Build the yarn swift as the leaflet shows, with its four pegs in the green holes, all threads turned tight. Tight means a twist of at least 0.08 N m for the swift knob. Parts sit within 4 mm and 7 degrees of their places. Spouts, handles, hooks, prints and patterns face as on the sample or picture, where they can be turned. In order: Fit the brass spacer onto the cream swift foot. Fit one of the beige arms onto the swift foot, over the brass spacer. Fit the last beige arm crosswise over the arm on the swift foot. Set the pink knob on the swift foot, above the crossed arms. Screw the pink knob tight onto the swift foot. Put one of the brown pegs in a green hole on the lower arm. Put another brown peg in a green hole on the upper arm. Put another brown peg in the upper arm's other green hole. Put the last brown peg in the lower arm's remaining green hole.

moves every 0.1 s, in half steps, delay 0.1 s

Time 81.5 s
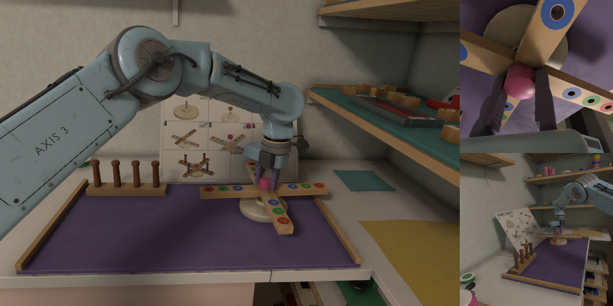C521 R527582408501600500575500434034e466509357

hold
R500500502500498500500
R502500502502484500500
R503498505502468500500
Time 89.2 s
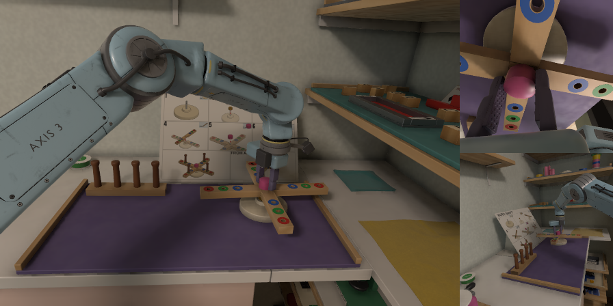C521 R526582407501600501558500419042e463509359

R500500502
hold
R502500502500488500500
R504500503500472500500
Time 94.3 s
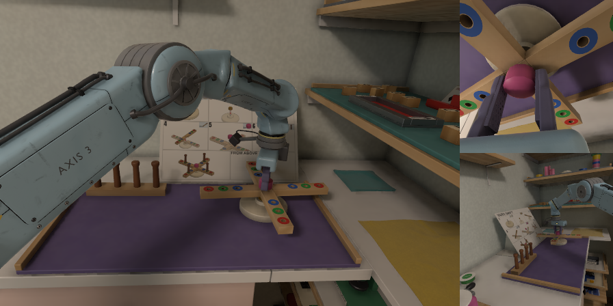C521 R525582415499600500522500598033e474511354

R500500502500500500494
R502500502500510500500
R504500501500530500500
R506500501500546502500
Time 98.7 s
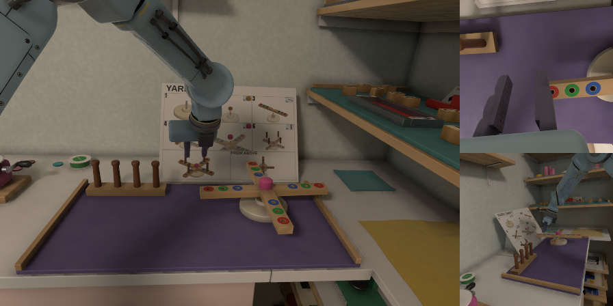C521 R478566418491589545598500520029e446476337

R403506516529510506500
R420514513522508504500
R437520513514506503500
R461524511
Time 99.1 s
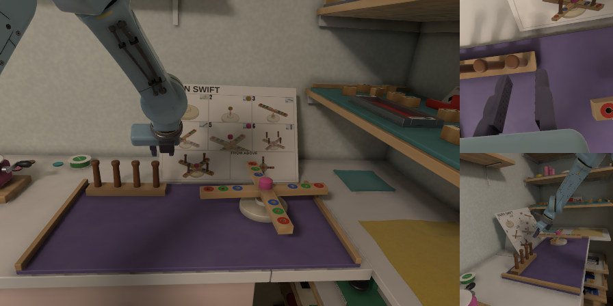C521 R460569421492580560599499514029e447473332

R484526507502500500500
R497518506
hold
hold
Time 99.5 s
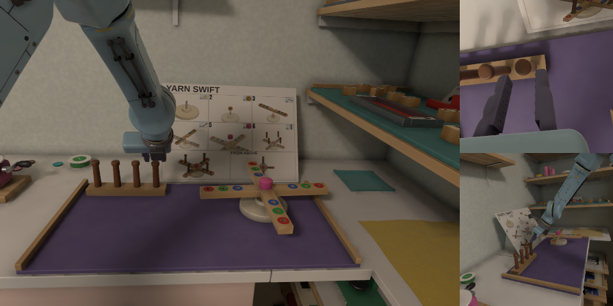C521 R458573422492579560599499514029e449475334

hold
R498514502
R495528503
R495542505
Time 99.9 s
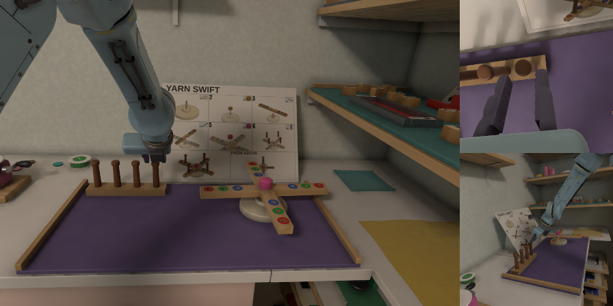C521 R457575423492579560599499514029e452477335

R497548507
R498542510
R496534511
R492524511500502500500
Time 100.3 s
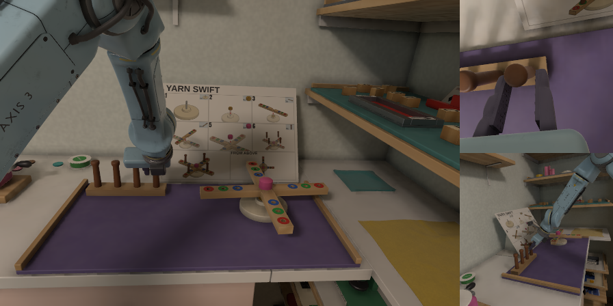C521 R456584425492579560599499514029e463484338

R492516511
hold
hold
R500500500500500500477
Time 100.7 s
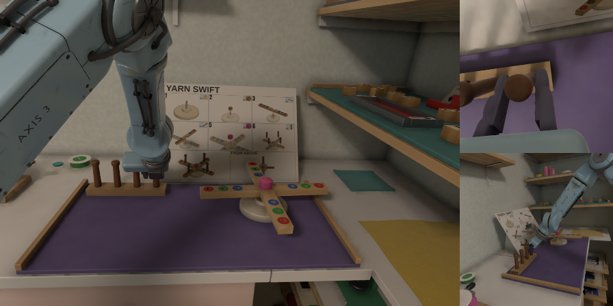C521 R455586426492579560599499513029e465487339

hold
hold
hold
hold
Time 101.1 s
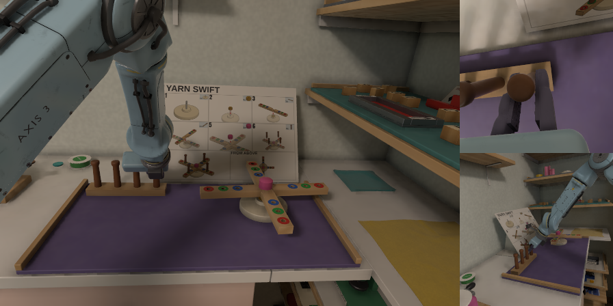C521 R455586426492579560599500513015e465487339

hold
hold
hold
R502482500500500500500
R504464499
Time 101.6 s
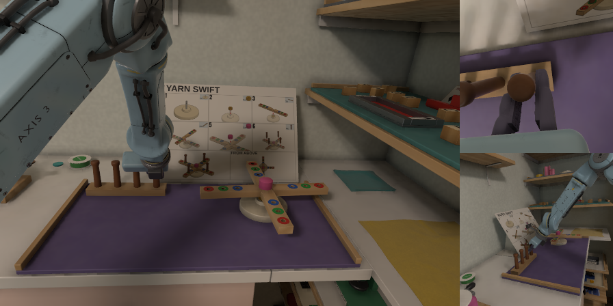C521 R455586426492579560599500513015e465487339

R519454497
R539456497500506498500
R564458494500516500500
R587460490500526502500
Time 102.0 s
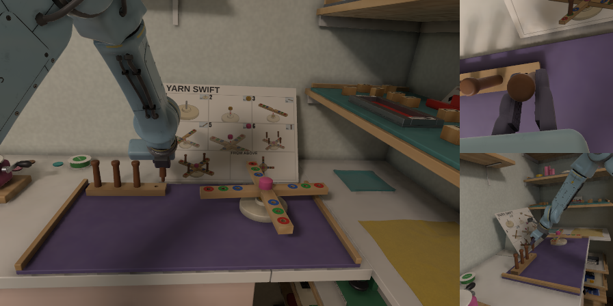C521 R463576425496579561600500508015e451478338

R604464487500532502500
R608468488498534500500
R608470488498534500500
R610472488498534502500
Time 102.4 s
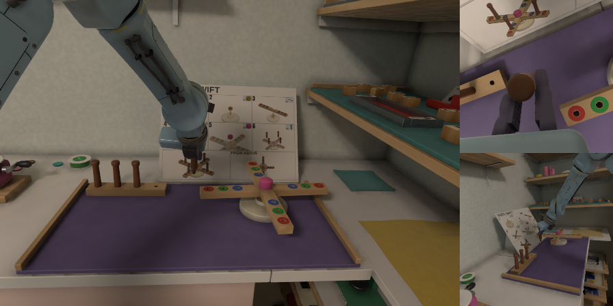C521 R487569423510580559598501483015e447477338

R610476488500532502500
R610478486500534500500
R610482486500534500500
R610484488500532502500
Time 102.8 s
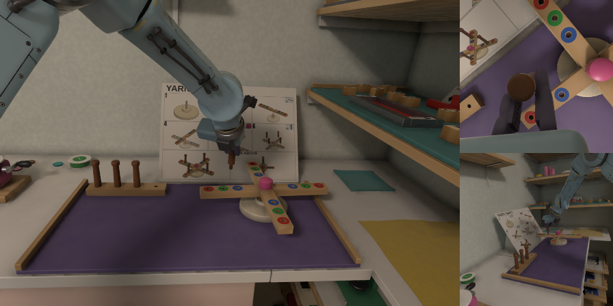C521 R511564420523580555591502458015e448482343

R610488486498526502500
R610490486498520500500e547538519
R608496488
R608502488502504500500
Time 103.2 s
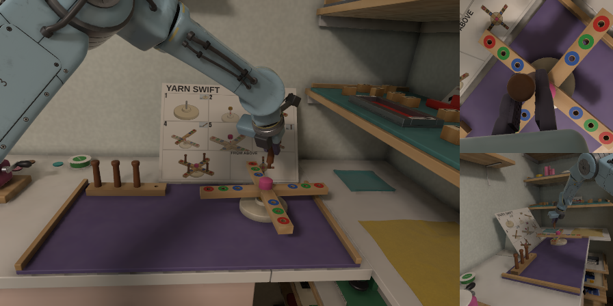C521 R535562417531581550584502445015e457490348

R598514488
R581526491500500498500
R550534495
R523536498
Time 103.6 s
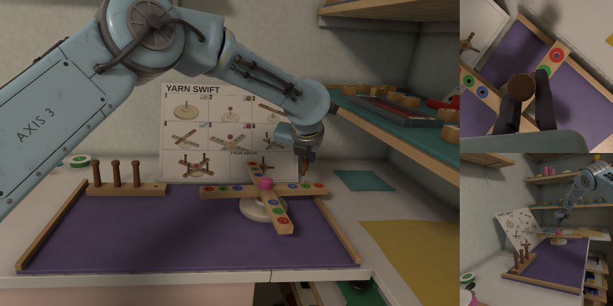C521 R552567415531581550583502445015e470500349

R506522499
hold
hold
hold
hold
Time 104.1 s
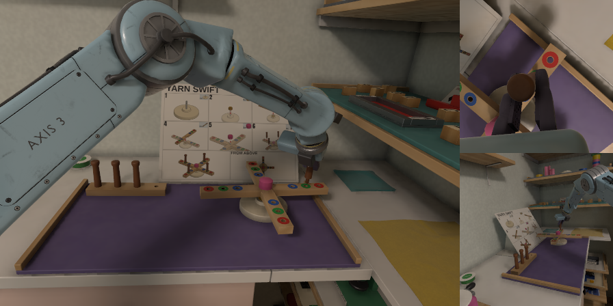C521 R553570415531581550583502445015e471502349

R498502500
R498506498498500498500
R498508498
R498510500
R500512500
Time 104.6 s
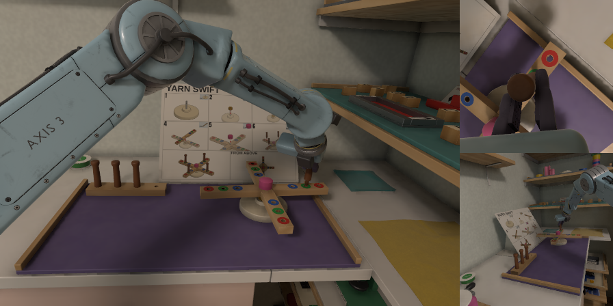C521 R553572415532581549583501445015e471502349

R500512500
R500512500
R500512500
R500514500
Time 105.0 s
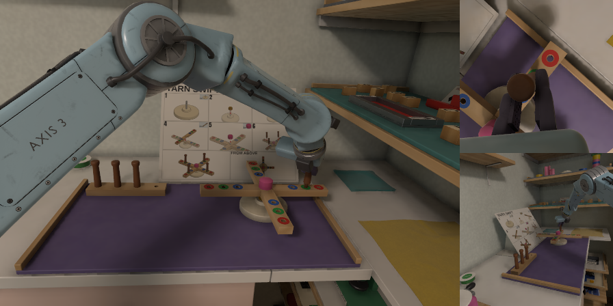C521 R553574415532581549583501445015e471502349

R500514500
R502516500
R502518500
R502520500
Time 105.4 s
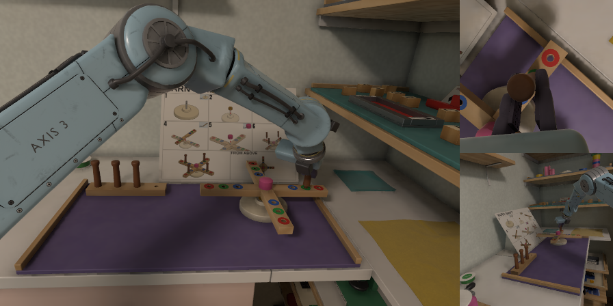C521 R552575415532581550583501445015e472503349

R502520500
R502520500
R502518500
R502520500
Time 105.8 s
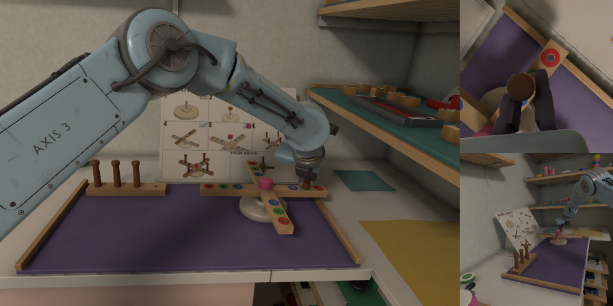C521 R552577415532580550583502445015e473504349

R502502500500500500500
R502502500498500500500
hold
hold
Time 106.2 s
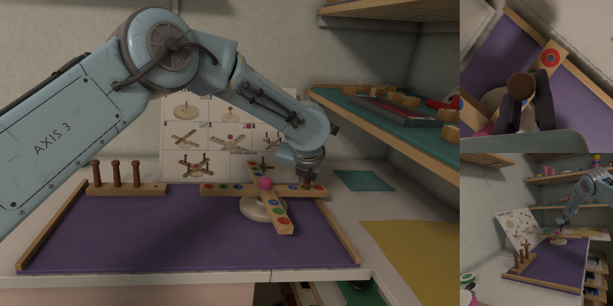C521 R553577415532581550583502445015e473503349

hold
hold
R500500500500500500500
hold
hold
hold
R500500500
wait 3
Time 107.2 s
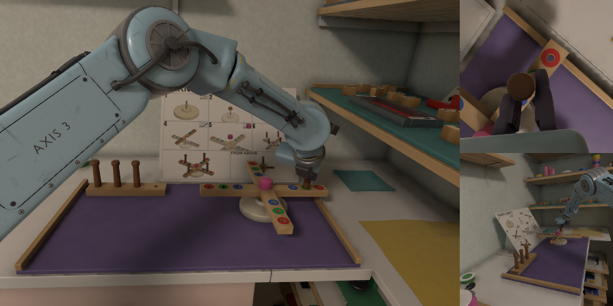C521 R553577415532580550583502445015e473503349

hold
R500500500500500500514
hold
hold
hold
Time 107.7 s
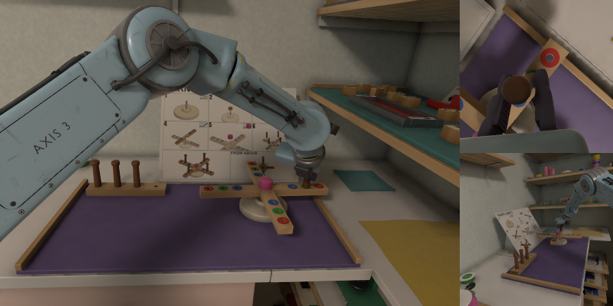C521 R553577414532580550583502445029e473503349

R501496496
R501486486498500500500
R494474477
R485462473
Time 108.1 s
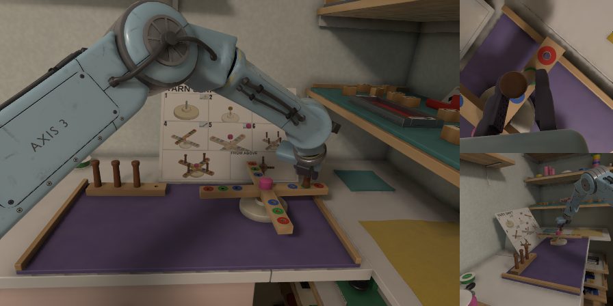C521 R552574412532581550583501445029e472500347

R473450471
R454438465
R435436467
R417444474
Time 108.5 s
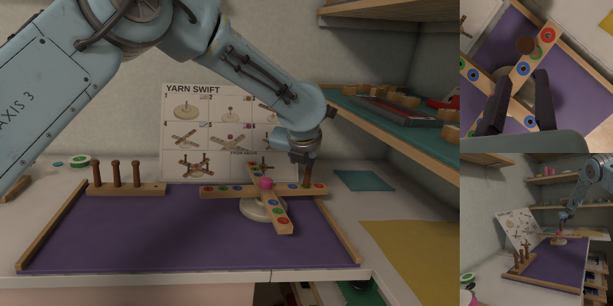C521 R542561405532581550584501445029e462486341

R407460485500496500500
R400472493498490500500
R394480500498484500500
R391490508500480500500
